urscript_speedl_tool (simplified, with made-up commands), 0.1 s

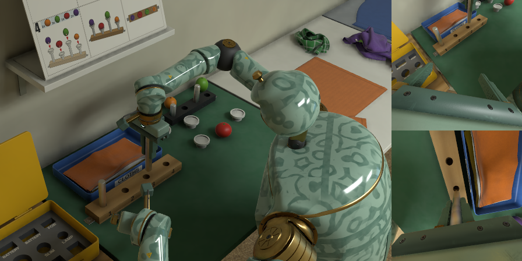R -58 1055 1274, 1 100 1, -75 1 67, 19. L -66 1038 977, -18 68 71, 97 26 -1, 110. Base. Camera 1172, 4 60 80, 100 -7 0

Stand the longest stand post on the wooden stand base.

right: speedl(in_tool([0.010, 0.003, 0.005, 0.00, 0.00, 0.00]), a=5)
right: rq_move(255)
left: speedl(in_tool([0.000, 0.000, 0.000, 0.00, 0.00, 0.00]), a=5)
left: rq_move(0)
set_base([0.000, 0.000, 0.00])
